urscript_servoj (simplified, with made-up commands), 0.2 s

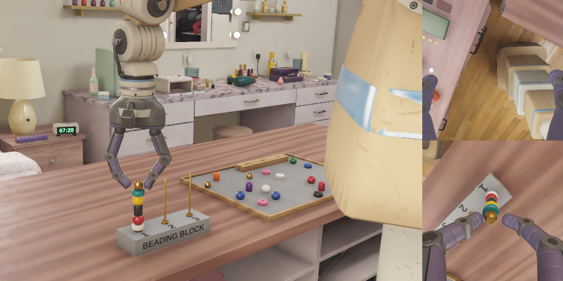R joints 95 3 -113 65 -71 14 138, 456 -127 123, 0 0 -100, 96 27 0, 21, tips 0 -19 145, 0 19 146. L joints 125 23 -122 78 -81 34 -132, 454 282 307, 0 0 -100, 0 -100 0, 126, tips 0 75 146, 0 -74 147. Torso joints 626. Base. Camera 55 604 410, 33 -91 -25, -93 -35 4
right: servoj([1.6647, 0.0489, -1.9799, 1.1378, -1.2333, 0.2443, 2.4102])
right: rq_move(212)
right: set_thumb([0.000, -0.019, 0.145])
right: set_index([0.000, 0.019, 0.146])
left: servoj([2.1747, 0.4064, -2.1292, 1.3590, -1.4088, 0.5916, -2.2963])
left: rq_move(0)
left: set_thumb([0.000, 0.075, 0.146])
left: set_index([0.000, -0.074, 0.147])
set_torso([0.626])
set_base([0.000, 0.000, 0.0000])

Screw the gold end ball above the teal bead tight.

right: servoj([1.6971, 0.0400, -2.0471, 1.1664, -1.1761, 0.2903, 2.0638])
right: rq_move(210)
right: set_thumb([0.000, -0.020, 0.145])
set_base([0.000, 0.000, -0.0002])
